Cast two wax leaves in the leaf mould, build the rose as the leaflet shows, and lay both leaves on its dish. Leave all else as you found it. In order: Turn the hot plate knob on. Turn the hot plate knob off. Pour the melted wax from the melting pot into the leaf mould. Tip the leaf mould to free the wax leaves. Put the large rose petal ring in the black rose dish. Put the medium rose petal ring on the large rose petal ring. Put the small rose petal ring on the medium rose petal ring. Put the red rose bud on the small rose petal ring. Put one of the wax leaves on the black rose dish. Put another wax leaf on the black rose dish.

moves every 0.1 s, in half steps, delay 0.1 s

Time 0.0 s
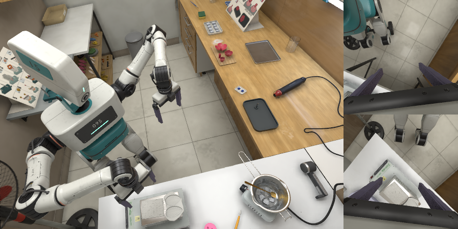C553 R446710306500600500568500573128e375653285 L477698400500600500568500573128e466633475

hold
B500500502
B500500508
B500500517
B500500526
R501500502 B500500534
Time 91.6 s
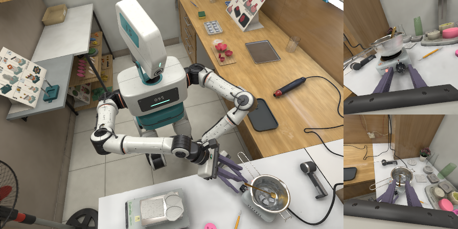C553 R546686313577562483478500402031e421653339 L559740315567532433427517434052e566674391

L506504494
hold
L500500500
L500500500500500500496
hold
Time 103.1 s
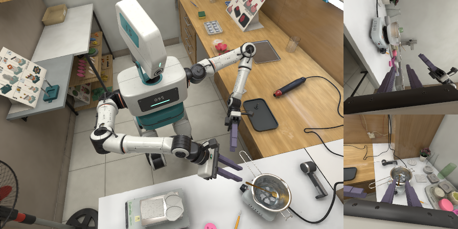C553 R546686313577562483478500402031e421652339 L551715353481504402502400496039e586674481

hold
hold
hold
hold
hold
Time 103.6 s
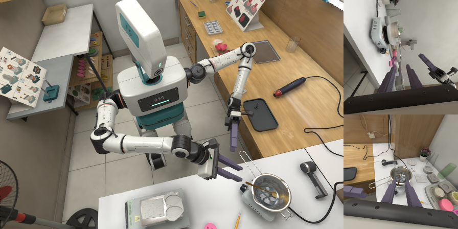C553 R546686313577562483478500402031e421652339 L551715353481504402502400496039e586674481

hold
hold
hold
hold
hold
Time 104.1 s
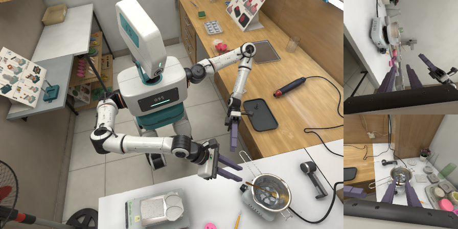C553 R546686313577562483478500402031e421652339 L551715353481504402502400496039e586674481

hold
hold
hold
hold
hold
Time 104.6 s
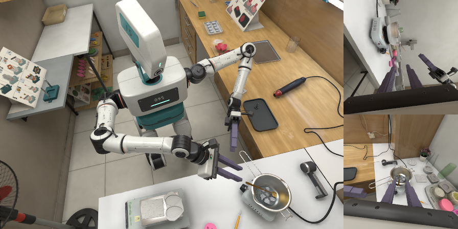C553 R546686313577562483478500402031e421652339 L551715353481504402502400496039e586674481

hold
hold
hold
hold
hold
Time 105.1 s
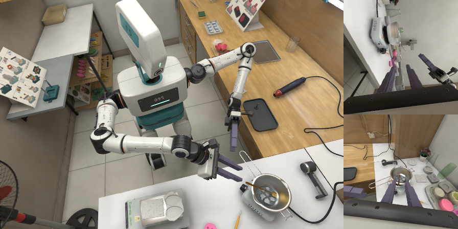C553 R546686313577562483478500402031e421652339 L551715353481504402502400496039e586674481

hold
hold
hold
hold
hold
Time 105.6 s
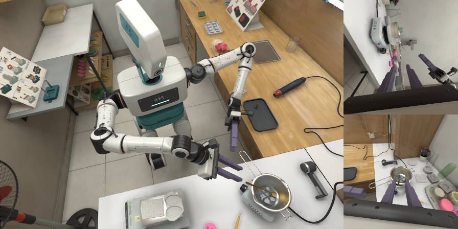C553 R546686313577562483478500402031e421652339 L551715353481504402502400496039e586674481

hold
hold
hold
hold
hold
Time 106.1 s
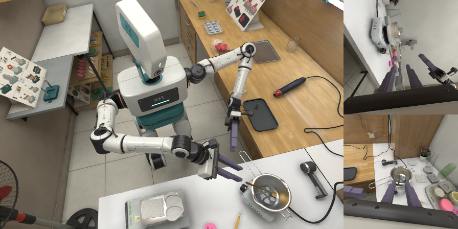C553 R546686313577562483478500402031e421652339 L551715353481504402502400496039e586674481

hold
hold
hold
hold
hold
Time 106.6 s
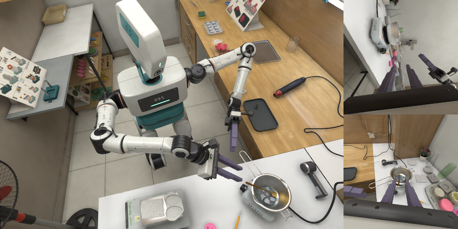C553 R546686313577562483478500402031e421652339 L551715353481504402502400496039e586674481

hold
hold
hold
hold
hold
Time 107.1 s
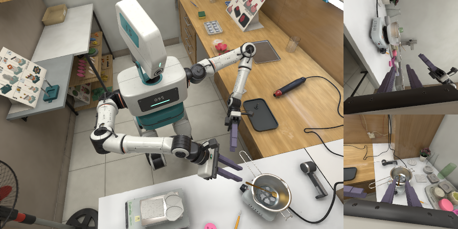C553 R546686313577562483478500402031e421652339 L551715353481504402502400496039e586674481

hold
hold
hold
hold
hold
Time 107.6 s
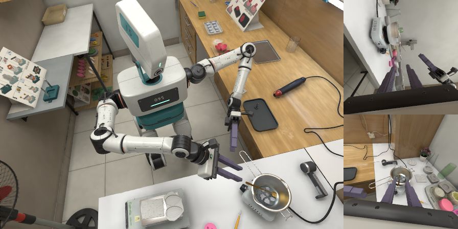C553 R546686313577562483478500402031e421652339 L551715353481504402502400496039e586674481

hold
hold
hold
hold
hold
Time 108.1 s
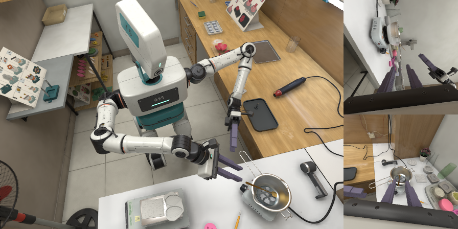C553 R546686313577562483478500402031e421652339 L551715353481504402502400496039e586674481

hold
hold
hold
hold
hold
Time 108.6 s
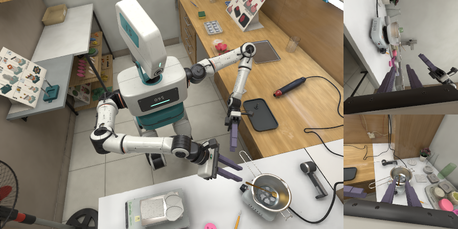C553 R546686313577562483478500402031e421652339 L551715353481504402502400496039e586674481

hold
hold
hold
hold
hold
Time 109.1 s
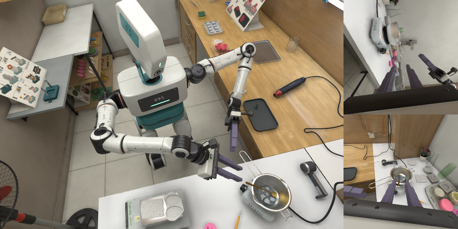C553 R546686313577562483478500402031e421652339 L551715353481504402502400496039e586674481

hold
hold
hold
hold
hold
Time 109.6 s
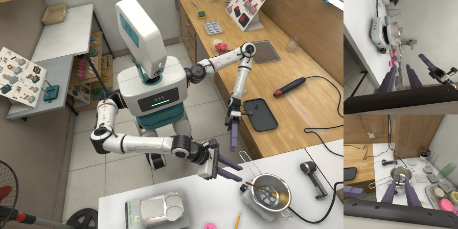C553 R546686313577562483478500402031e421652339 L551715353481504402502400496039e586674481

hold
hold
hold
hold
hold
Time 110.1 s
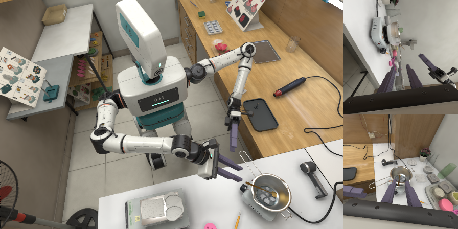C553 R546686313577562483478500402031e421652339 L551715353481504402502400496039e586674481

hold
hold
hold
hold
hold
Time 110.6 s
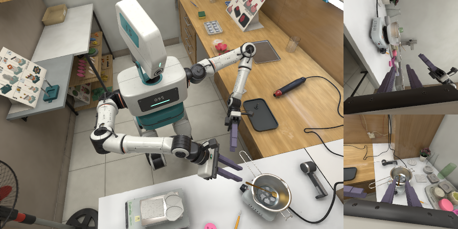C553 R546686313577562483478500402031e421652339 L551715353481504402502400496039e586674481

hold
hold
hold
hold
hold
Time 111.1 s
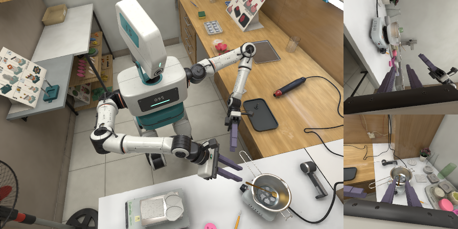C553 R546686313577562483478500402031e421652339 L551715353481504402502400496039e586674481

hold
hold
hold
hold
hold
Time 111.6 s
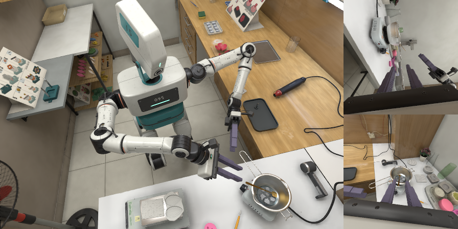C553 R546686313577562483478500402031e421652339 L551715353481504402502400496039e586674481

hold
hold
hold
hold
hold
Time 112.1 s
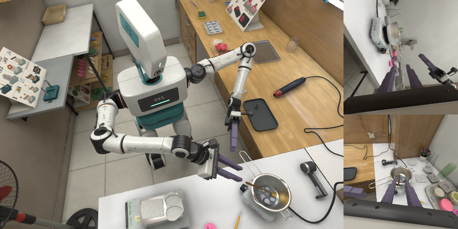C553 R546686313577562483478500402031e421652339 L551715353481504402502400496039e586674481

hold
hold
hold
hold
hold
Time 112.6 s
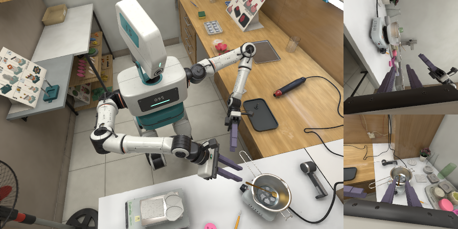C553 R546686313577562483478500402031e421652339 L551715353481504402502400496039e586674481

hold
hold
hold
hold
hold
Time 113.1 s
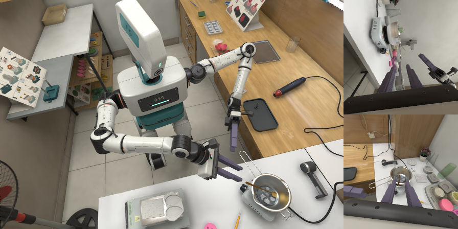C553 R546686313577562483478500402031e421652339 L551715353481504402502400496039e586674481

hold
hold
hold
hold
hold
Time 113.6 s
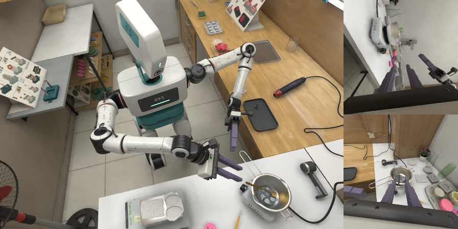C553 R546686313577562483478500402031e421652339 L551715353481504402502400496039e586674481

hold
hold
hold
hold
hold
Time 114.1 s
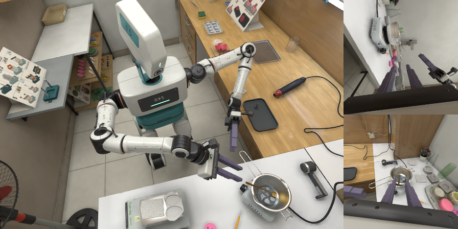C553 R546686313577562483478500402031e421652339 L551715353481504402502400496039e586674481

hold
hold
hold
hold
hold
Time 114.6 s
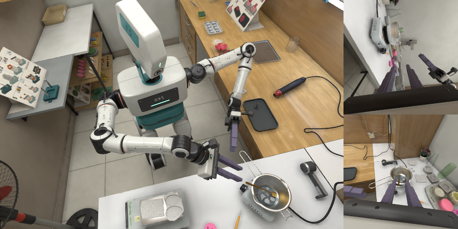C553 R546686313577562483478500402031e421652339 L551715353481504402502400496039e586674481

hold
hold
hold
hold
hold
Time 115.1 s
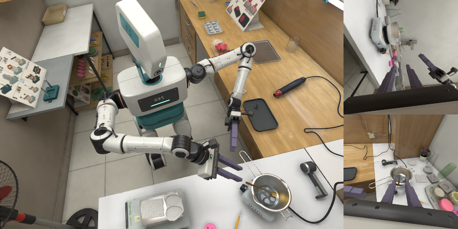C553 R546686313577562483478500402031e421652339 L551715353481504402502400496039e586674481

hold
hold
hold
hold
hold
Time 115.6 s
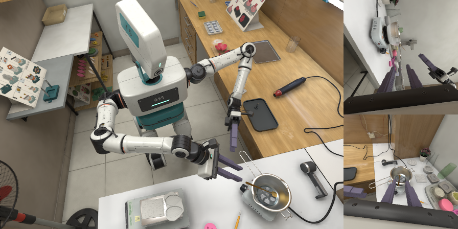C553 R546686313577562483478500402031e421652339 L551715353481504402502400496039e586674481

hold
hold
hold
hold
hold
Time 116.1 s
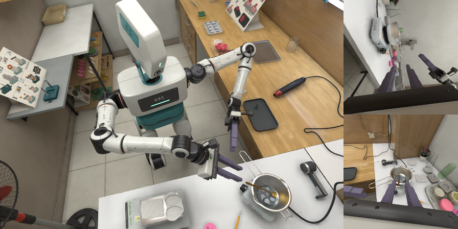C553 R546686313577562483478500402031e421652339 L551715353481504402502400496039e586674481

hold
hold
hold
hold
hold
